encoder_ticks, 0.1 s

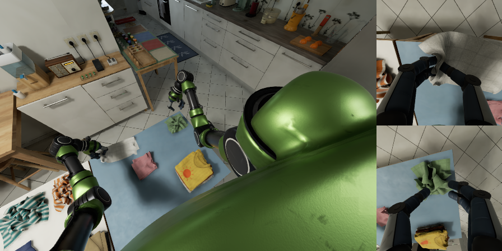R joints 17 27 87 44 -114 100, 602 -302 966, 0 0 -100, -13 -99 0, 35, tips 0 -27 146, 12 25 147, -12 25 147. L joints 10 29 66 38 -102 82, 633 259 857, 1 4 -100, -6 -100 -4, 0, tips 0 8 143, 12 -8 145, -12 -8 145. Torso joints 658. Base. Camera 92 -40 1649, 43 -30 -85, -58 -82 0
2238,2356,3042,2553,749,3184,35,0,-27,146,12,25,147,-12,25,147,2166,2380,2800,2478,888,2982,0,0,8,143,12,-8,145,-12,-8,145,658,0,0,2048

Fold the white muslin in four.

2238,2356,3042,2553,750,3184,35,0,-26,145,12,25,147,-12,25,147,2145,2368,2859,2452,869,3025,0,0,3,141,12,-5,143,-12,-5,143,658,0,0,2048
